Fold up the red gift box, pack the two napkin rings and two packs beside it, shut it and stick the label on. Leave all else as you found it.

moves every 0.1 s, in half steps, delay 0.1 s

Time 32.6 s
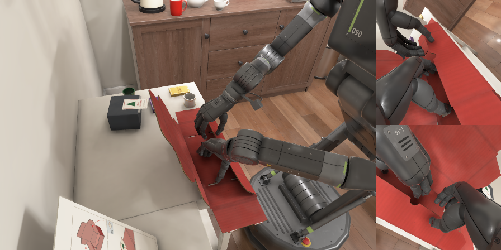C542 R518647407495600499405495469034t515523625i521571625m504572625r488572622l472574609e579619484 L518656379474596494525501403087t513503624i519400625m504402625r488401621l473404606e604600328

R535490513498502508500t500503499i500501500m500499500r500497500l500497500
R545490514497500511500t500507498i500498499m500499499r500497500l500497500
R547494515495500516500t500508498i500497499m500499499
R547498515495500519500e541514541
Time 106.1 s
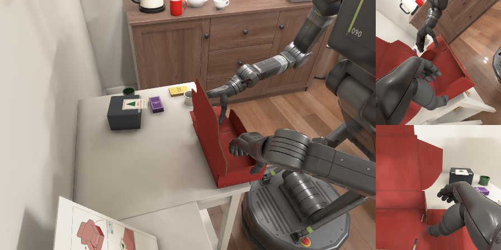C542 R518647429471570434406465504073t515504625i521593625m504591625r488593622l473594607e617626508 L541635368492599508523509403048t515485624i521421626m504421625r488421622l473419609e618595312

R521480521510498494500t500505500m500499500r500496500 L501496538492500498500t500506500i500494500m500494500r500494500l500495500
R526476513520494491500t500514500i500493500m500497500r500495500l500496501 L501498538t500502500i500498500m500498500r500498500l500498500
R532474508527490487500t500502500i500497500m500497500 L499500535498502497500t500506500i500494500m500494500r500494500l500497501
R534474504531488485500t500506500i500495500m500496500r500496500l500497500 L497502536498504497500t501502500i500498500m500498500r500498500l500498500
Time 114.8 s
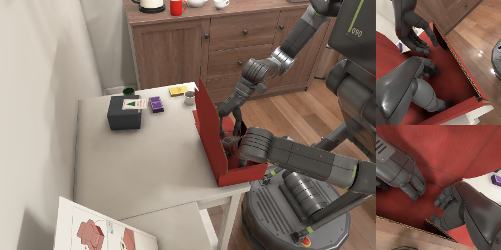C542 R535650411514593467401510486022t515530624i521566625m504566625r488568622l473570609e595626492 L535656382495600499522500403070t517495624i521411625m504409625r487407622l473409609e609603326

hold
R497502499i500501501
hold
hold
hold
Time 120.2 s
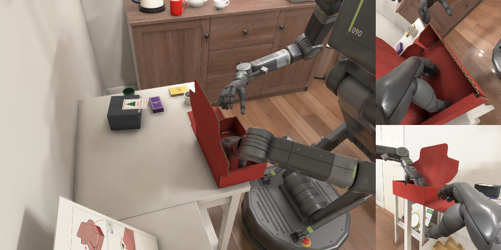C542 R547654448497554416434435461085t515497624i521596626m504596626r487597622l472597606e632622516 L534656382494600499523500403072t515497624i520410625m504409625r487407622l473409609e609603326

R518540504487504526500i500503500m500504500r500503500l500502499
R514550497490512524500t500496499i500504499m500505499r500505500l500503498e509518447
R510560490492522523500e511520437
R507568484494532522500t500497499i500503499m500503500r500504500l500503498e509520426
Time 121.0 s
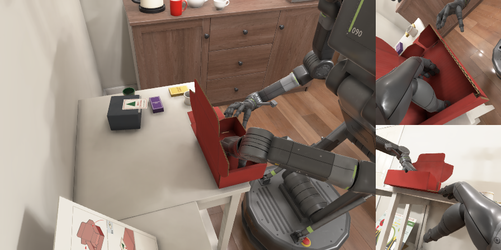C542 R550674446460537416453413484096t515489623i521604625m504605625r487606622l472602603e635630491 L534656382494600499523500403072t515497624i520410625m504409625r487407622l473409609e609603326

R461508487
R459500488
R463500491
R476500493
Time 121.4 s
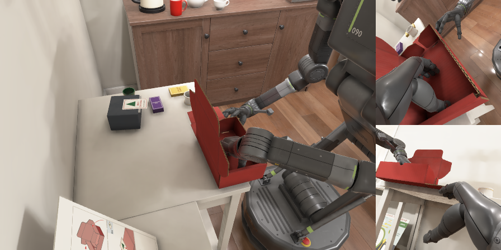C542 R543677443455535418454412488096t515488623i521606624m504606625r487607622l472604602e627631486 L534656382494600499523500403072t515497624i520410625m504409625r487407622l473409609e609603326

R487500498
hold
hold
R499500498
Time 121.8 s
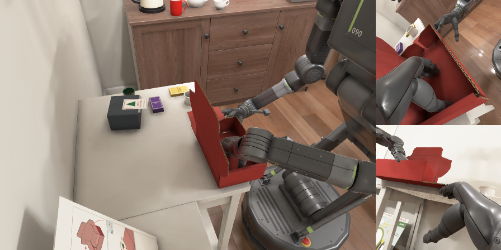C542 R540677442455535418454412488096t515488622i521606624m504606625r487607622l472605602e624631486 L534656382494600499523500403072t515497624i520410625m504409625r487407622l473409609e609603326

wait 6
R497496499
R498480501
R498464501503498501500t500502501i500498501m500498500r501497500l500498501
R497458499504496503500
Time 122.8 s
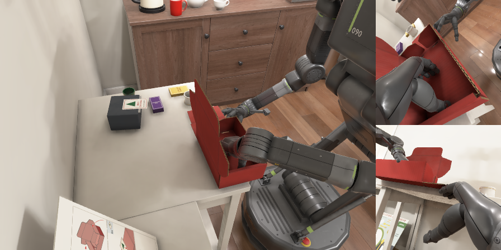C542 R540675442455535418454412487096t515488623i521606624m504606625r487607622l472604602e627631486 L534656382494600499523500403072t515497624i520410625m504409625r487407622l473409609e609603326

R494460501505492504500t500504501i500496501m501495500r500496500l500497501
R491464500506488503500t500503501i500497501e502496529
R488466500507486505500t500504501i500496501m500497500l500501500e494496535
R483466498510480506500t500506501m500499500r500497500l500499501
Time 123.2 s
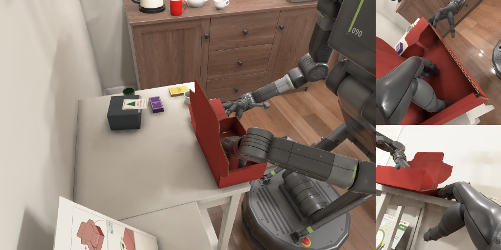C542 R539668442460538417457412481094t515492624i521600626m504600625r487602622l472601604e629630491 L534656382494600499523500403072t515497624i520410625m504409625r487407622l473409609e609603326

R478466498514474508500t500511502i500497500m500498500r500495500l500496502
R472462499517470509500t501522502i500492501m500495500
R471462498517470509500t501524501i500491501m500494500r500495500l500496502
R470458496517470509500t502529497i500487500m500492500
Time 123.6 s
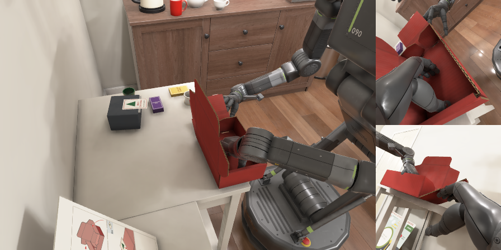C542 R536662442470543415465412468075t515504626i520592627m504596625r487598622l472598605e623629498 L534656382494600499523500403072t515497624i520410625m504409625r487407622l473409609e609603326

R472456495518468511500t501522496i500488499m500493500r500495500l500496502
R473454492518468511500t499487499i501500498m500494500r500490500l500490503
R474454490517470509500t499480501i501503499m500495500r500489500l500492502
R475454484517472509500t499477500i500509499m500503500r500498500l500498501
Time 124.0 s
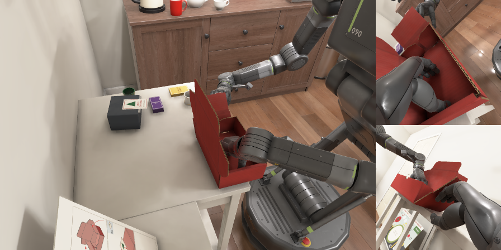C542 R531653442487552416482415451046t516521625i521581626m504584625r487588622l472590609e608626506 L534656382494600499523500403072t515497624i520410625m504409625r487407622l473409609e609603326

R476454481517472509500t500495500i500502500m500499500r500497500l500497500
R477456476515472510500t500495500i500507500m500504500r500502500l500501500
R478456473514472508500t500500499i500503500m500501500r500499500l500499500
R480460468516474507500t500500499i500504499m500501500
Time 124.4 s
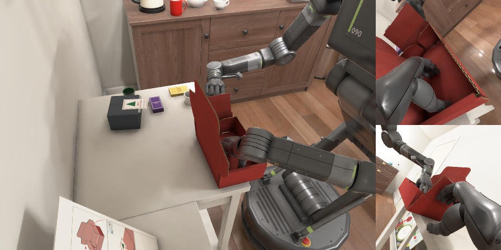C542 R527646439498559420496420441060t515509625i521583626m504584625r488585622l472587609e598623508 L534656382494600499523500403072t515497624i520410625m504409625r487407622l473409609e609603326

R481464465516474507500i500500499m500497500r500498500l500497500
R482464460515472510500t500504500i500499500m500498500
R484466459517474509500t500511500i500495500m500497499r500496500l500496500
R493470458517484506500t501523498i500490500m500494499
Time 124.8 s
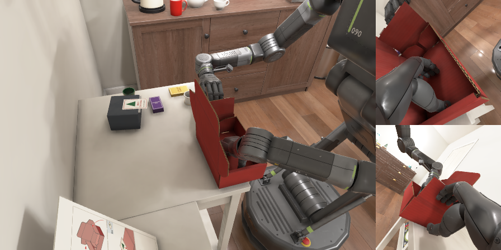C542 R524638432509568428515427433058t515511624i521582625m504584625r488584622l472585609e582617505 L534656382494600499523500403072t515497624i520410625m504409625r487407622l473409609e609603326

R503478457522494506500t501523496i500488499m500492499e478486501
R511490455522500506500t500493501i500502500m500499501e489490504
R513498454524500507500t499484502m500503501e489492501
R512508456527500508500
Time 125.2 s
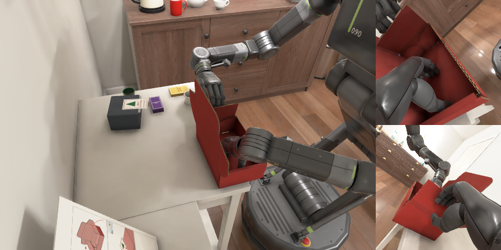C542 R524635424510579439521439424037t516523624i521573625m504578625r488581622l473583609e578614505 L534656382494600499523500403072t516497624i520410625m504409625r487407622l473409609e609603326

R512516459533500509500i500508501m500503501
R510522465535500510500i500508501m500501500
R507526471535500510500
R504530479536500512500i500504500m500499500
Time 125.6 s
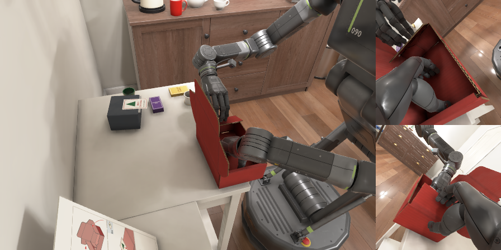C542 R526638418505591458524458413053t515513624i521581626m504581626r488581622l473583609e575612503 L534656382494600499523500403072t516497624i520410625m504409625r487407622l473409609e609603326

R503532485538500511500
R502534492538500511500i500499500
R500538496535500510500t500501500i500498500m500499500r500498500l500499500
R498540501530500508500t500503500i500499500
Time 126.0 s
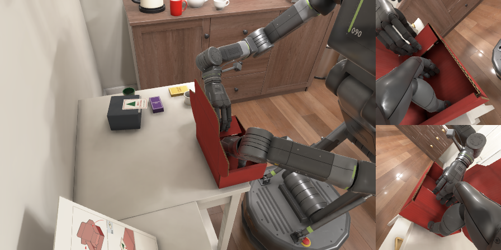C542 R527644416499598479526480406054t515513624i521583626m504580625r488581622l473583609e571610501 L534656382494600499523500403072t516497624i520410625m504409625r487407622l473409609e609603326

R497540504526500506500t500508500i500497500m500498500r500495500l500496500
R499528503516500505500
Rt500498500i500497500m500499500r500501499l500501500
Rl500502500
